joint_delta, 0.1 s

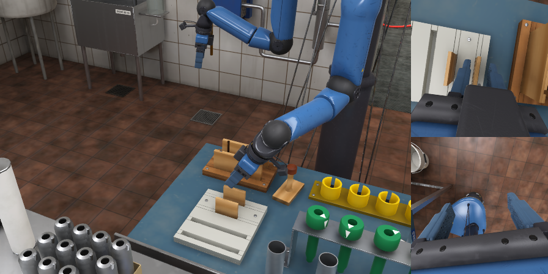R joints 40 -7 122 0 -107 164, 331 -421 204, 11 -8 -99, -41 -91 3, 94. L joints 25 -6 99 30 -81 -71, 451 265 110, 37 -37 -85, -70 -71 0, 32. Torso joints 845. Base. Camera 840 1169 891, -27 -80 -54, -95 32 -1

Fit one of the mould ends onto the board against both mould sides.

L500501490499509497500 B500500500
